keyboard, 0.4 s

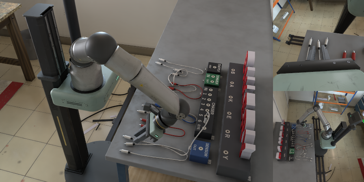R -30 894 764, -70 71 3, 5 0 100, 21. Base. Camera 1764, -2 65 76, 100 4 0

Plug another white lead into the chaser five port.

> a23 f26 w1 x1
